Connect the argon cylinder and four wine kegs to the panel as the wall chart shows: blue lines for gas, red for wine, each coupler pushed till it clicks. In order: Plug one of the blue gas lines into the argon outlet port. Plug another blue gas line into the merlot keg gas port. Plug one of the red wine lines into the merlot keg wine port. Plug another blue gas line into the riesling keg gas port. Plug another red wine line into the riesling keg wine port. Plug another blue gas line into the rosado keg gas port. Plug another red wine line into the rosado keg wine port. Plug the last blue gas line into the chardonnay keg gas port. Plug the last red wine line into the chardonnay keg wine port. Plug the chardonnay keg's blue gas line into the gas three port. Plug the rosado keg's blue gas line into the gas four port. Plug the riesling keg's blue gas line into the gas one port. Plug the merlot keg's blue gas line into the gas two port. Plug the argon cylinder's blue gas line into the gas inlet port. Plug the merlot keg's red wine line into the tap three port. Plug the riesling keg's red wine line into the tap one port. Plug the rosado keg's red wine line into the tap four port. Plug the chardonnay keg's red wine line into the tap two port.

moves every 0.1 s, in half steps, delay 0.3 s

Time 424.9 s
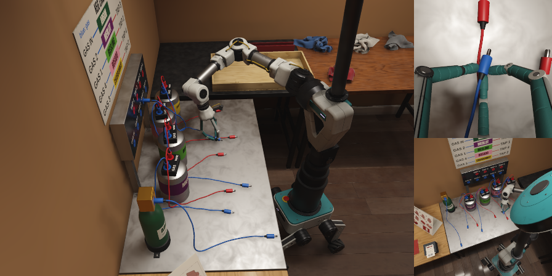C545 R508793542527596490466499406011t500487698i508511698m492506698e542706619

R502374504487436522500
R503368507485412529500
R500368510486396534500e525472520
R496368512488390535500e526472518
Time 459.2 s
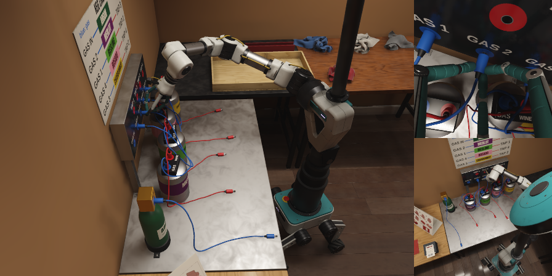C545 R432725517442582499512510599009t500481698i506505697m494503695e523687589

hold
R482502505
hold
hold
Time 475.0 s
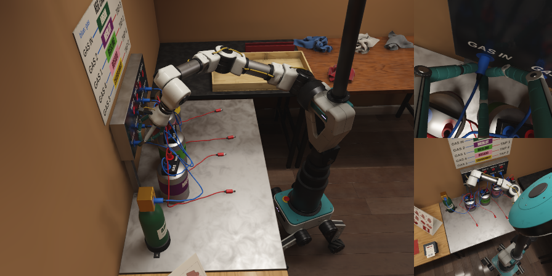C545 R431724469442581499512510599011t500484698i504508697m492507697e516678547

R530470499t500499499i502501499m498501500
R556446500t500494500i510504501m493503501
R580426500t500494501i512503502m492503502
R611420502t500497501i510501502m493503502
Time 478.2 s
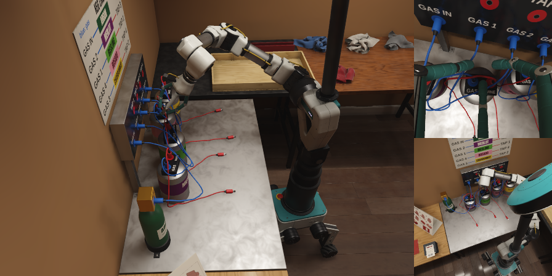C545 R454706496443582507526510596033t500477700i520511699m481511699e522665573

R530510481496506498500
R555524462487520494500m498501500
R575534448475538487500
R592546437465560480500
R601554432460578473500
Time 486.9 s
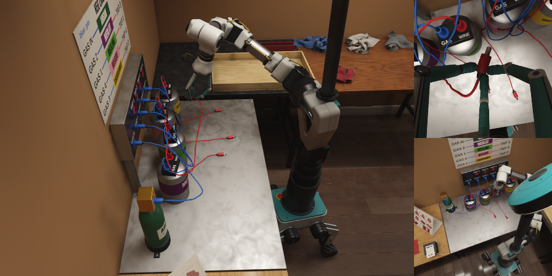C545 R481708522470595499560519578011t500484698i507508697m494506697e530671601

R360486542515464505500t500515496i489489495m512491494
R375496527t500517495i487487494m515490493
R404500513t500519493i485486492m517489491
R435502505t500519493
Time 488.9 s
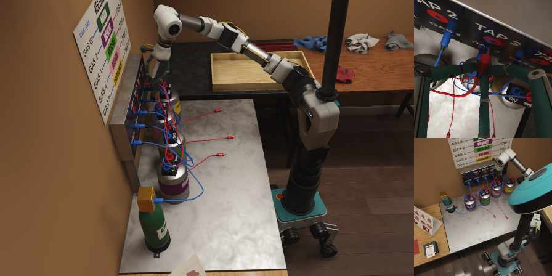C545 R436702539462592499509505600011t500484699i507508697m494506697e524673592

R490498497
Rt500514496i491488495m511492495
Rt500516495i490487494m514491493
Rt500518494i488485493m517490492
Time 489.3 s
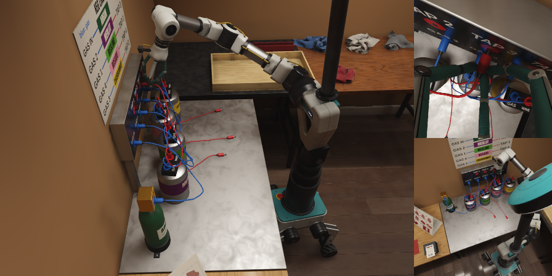C545 R433702539461592499508505600011t500484699i507508697m493506697e523673590

Rt500519493i487485492m518489491
Ri487485493
R496498498500502504500t500523491i482482490m522486488
R496500500499502515500t500527489i478479487m527484485
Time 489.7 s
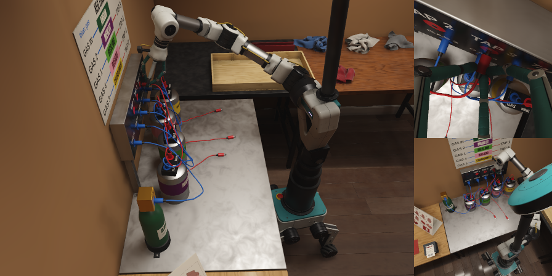C545 R433702539461592499508504600010t500484698i506508697m493506697e523673590

R494502499499502529500i477478486m528483485e517510547
R491504500497502537500t500527489
R488504501496502538500
R482504500497502528500
R476504499498502517500
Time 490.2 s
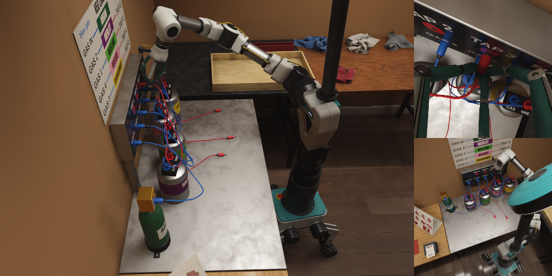C545 R432702539456590499508505600009t500485698i505508697m494506697e524674593

R473502500i476480485m527482485
hold
hold
hold
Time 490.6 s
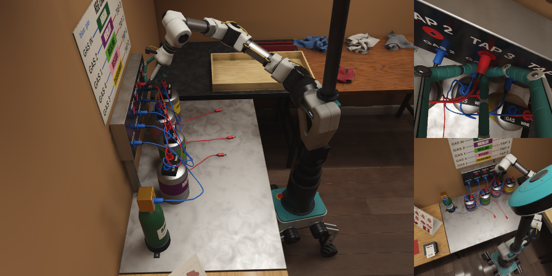C545 R430702539442581499508507599010t500485698i503509696m493506696e528676600

R496500500t500524491i479482488m526484488
R505498498500500500500t500511497i491491496m512492496
R510496498t500499500i499500500m500500501
R512494499t500499500i501500500m499500500
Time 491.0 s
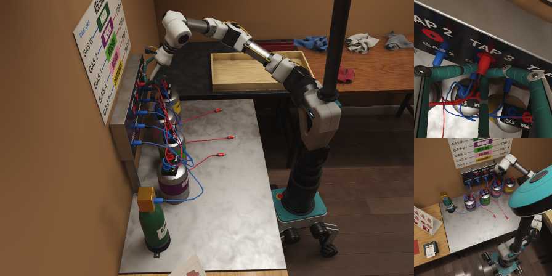C545 R430702538442581499508507599010t500485698i503509696m492506696e528676600

R521486497t500499500i501500500m498501500
R536474496t500499500i502501500m498501500
R570460490496506498500t500497499i503502499m496502500
R601456481491514496500t500493500i512503501m491504501
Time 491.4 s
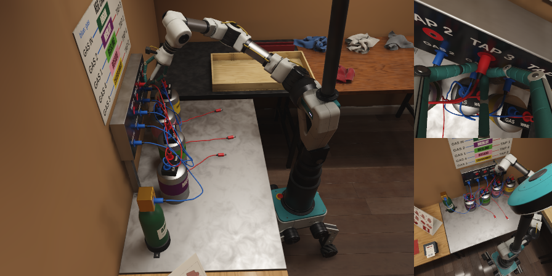C545 R430702539442581499508507599013t500483698i504510697m492507697e528676601

R624478470480536486500t500494501i513502502m491504502
R635506462467558477500i511501502m493503502e511486505
R633536457458578468500t500499501i506500501m496501501e500494496
R625556455456592462500i503500501m498500501e493504492
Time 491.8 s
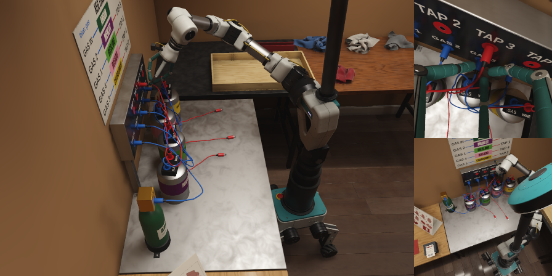C545 R439698537442582499510509599023t500479698i509512697m486510697e530674603

R615572457459600462500i502500501m498500501e486512488
R608582458463604462500e480520486
R602592457467606463500e477526484
R597598457471610463500e479530489
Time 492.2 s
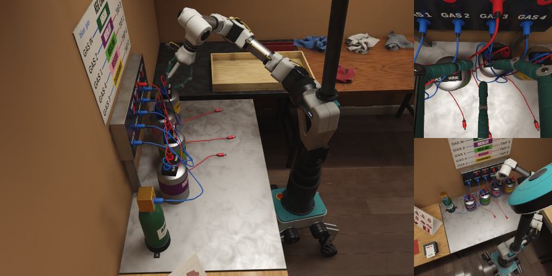C545 R463703530457590500554525581036t500475699i521513699m479512699e531672603

R590604458478610464500
R587608461485612463500
R581614462491612464500
R577618462495614466500
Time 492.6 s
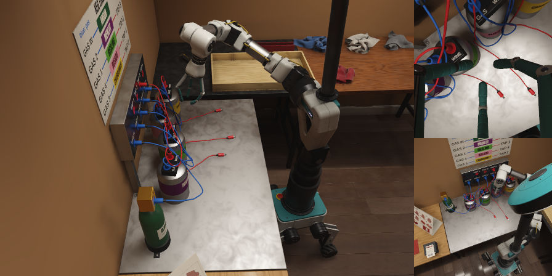C545 R480719524477597503592521532037t500475699i522513700m478513700e527676600

R572622464501614467500
R568626467507614468500e474548480
R561628468514612467500
R557632470521610468500
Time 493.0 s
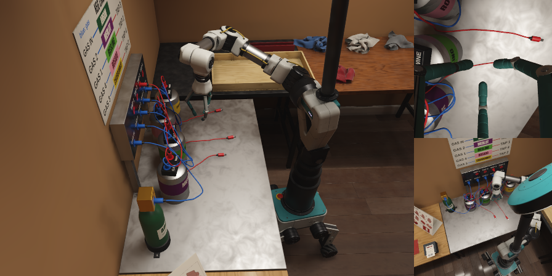C545 R494738518498600505596503471037t500475699i522513700m478513700e523683597

R549638473524608470500
R542642479527600473500
R533636483524578479500
R524624487518552487500
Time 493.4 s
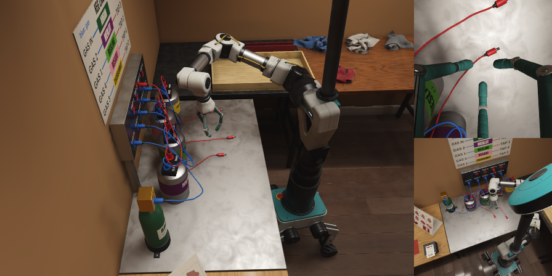C545 R504756514517598506566493425037t500475699i522513700m478513700e519688593

R516596490510528494500
R510568494
R505538498
hold
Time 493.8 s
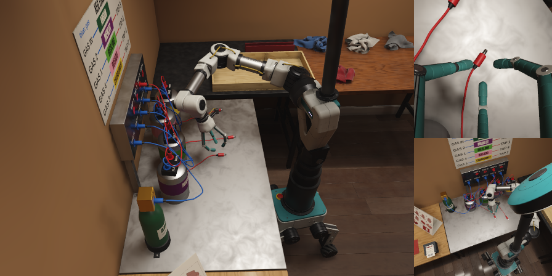C545 R510778511534594507524499403037t500475699i522513700m478513700e515699589

hold
hold
hold
R503506499500502500500t500502500i498499500m502499500
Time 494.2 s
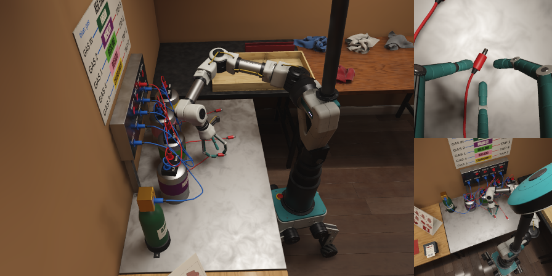C545 R511787510535593507519500402037t500475699i522513700m478512700e514704588

R504514500500506500500t500505499i494496498m507496498
R504526502498508499500t500501500i499499500m502499500
R504532502e501512507
R502530501500504500500i502501501e500512504
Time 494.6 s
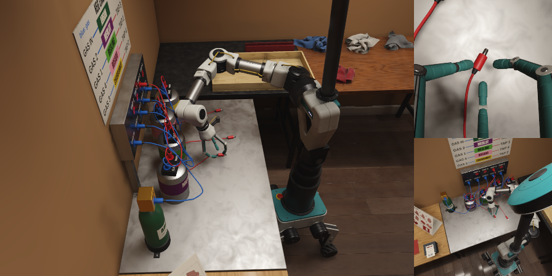C545 R511787510535593507519500402035t500477699i521512699m479512700e514704588

R503524499m499501500e498510499
R501514498
R503508499
hold
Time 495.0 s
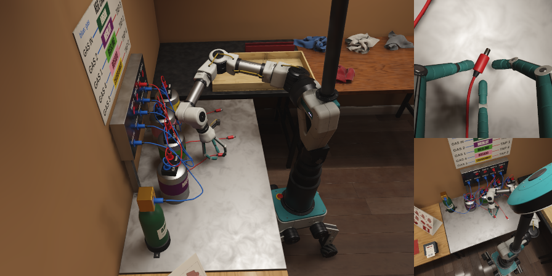C545 R512793510536593505515500401033t500477699i520511699m481511700e514706589

Rm497501501
Rm496501502
hold
Rt500502500i498499500m498500502
Rt500508500i493496500m504497501
R504502500t500501500i498499500m499500501
Rt500506498i492495497m506496498
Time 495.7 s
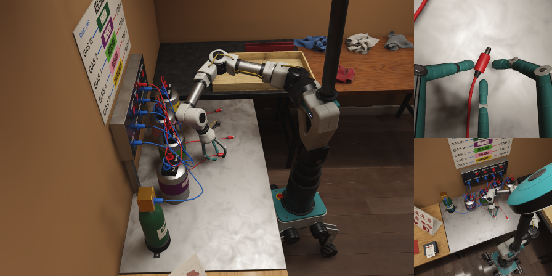C545 R511794510535593505515500401031t500477699i520511699m483511698e514706589

Rt500513496i484491494m514491495
Rt500520493i476486490m523486491
Rt500512497i486490495m511493497
R504500497t500512496i491489496m508493497
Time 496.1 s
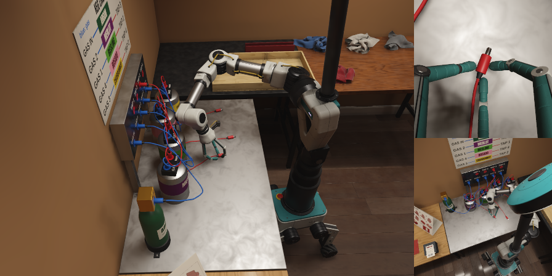C545 R512794510535593505515500401021t500482699i515509699m486509698e514706589

R504502497i492489496
R504504497
R503504499
R503504499i492488496m508492496
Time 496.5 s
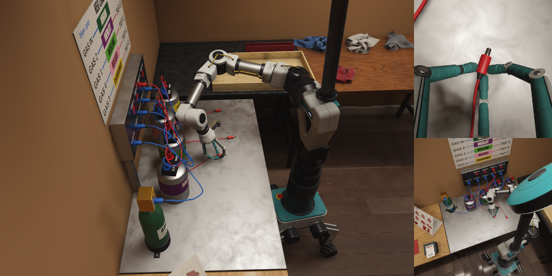C545 R512794510536593505515500401012t500484698i509508698m492506697e514707589

R503504499t500514496i490486495m510491495
Rt500516495i488484494m513489494
R503504499t500518494i486483492m514488493
hold
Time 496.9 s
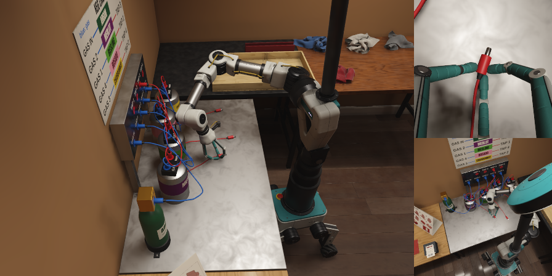C545 R512795510536593505515500401012t500484698i509508698m492506697e514707588

Rm513488493
Ri487483493
hold
hold
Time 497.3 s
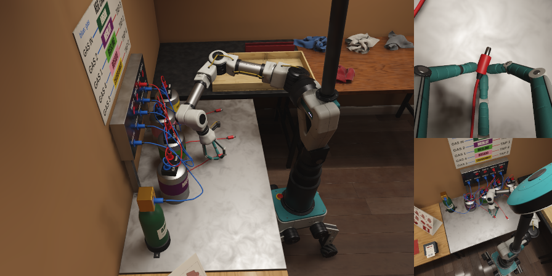C545 R512795510536593505515500401012t500484698i509507697m493505697e514707588

R503488499i488482493m512487494
R503466499499498502500
R501426498494486504500
R502388496487468507500t500513496i494487497m503493498
R499362493480442513500
R501350489473418518500t500515495i493488496
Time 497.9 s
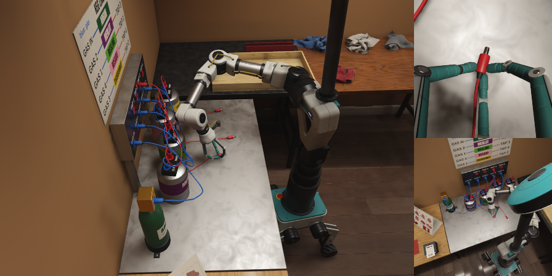C545 R512793510535593505516500401011t500483699i510506698m494505697e514706589

R496346487472402520500t500516494e515434510
R492346485473394522500e514434503
R487346482478392522500m502492497e513434496
R481348479482390522500e513436491
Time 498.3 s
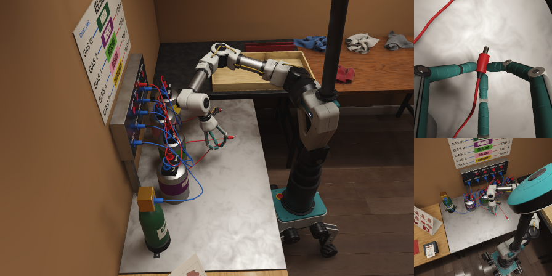C545 R510769509525597504553490416013t500483699i511506698m493505697e517695591

R473352478486388524500
R466354474490388524500
R456360471495388524500e511436470
R445364470498388526500e519422467
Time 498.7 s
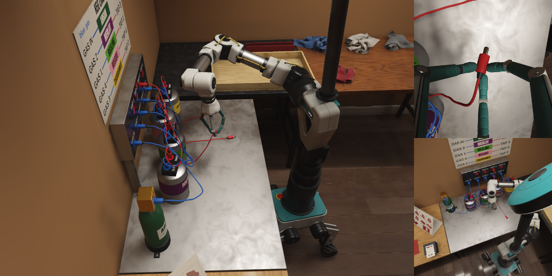C545 R507748507512599503589491455013t500483698i511506698m492505697e518687590

R435372470503388526500e521422466
R421380470507388526500t500516495i492487495m503490498e525422463
R405394470513388527500t500518494i489486494m506489497e517440457
R394406471515388528500t500520493i487484493m508487495e510458458
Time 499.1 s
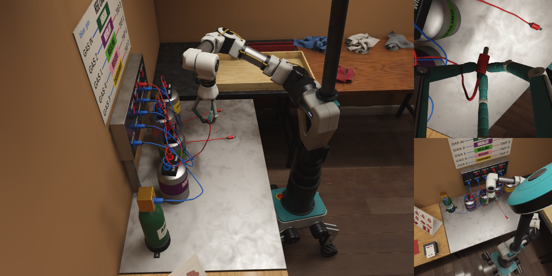C545 R496723502494600502597505523013t500483698i511506698m492505697e521672584

R384424473520388528500t500519494i480489491m517490492e502474456
R373438477523392530500m517490492
R360456479524402528500t500519494
R354470483523416525500
